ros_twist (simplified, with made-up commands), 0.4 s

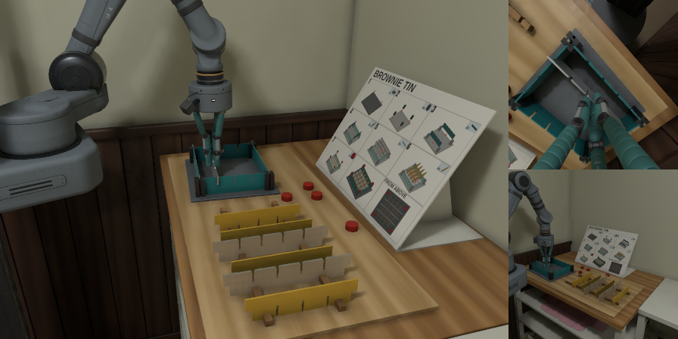R 439 7 55, -1 -1 -100, -93 37 0, 7. Base. Camera -9 -873 470, 50 77 -41, 84 -54 0

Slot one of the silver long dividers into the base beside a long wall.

twist: {linear: {x: 0.000, y: 0.000, z: -0.014}, angular: {x: 0.00, y: 0.00, z: 0.00}}
gripper: {position: 0.000}
cmd_vel: {linear: {x: 0.000, y: 0.000}, angular: {z: 0.000}}
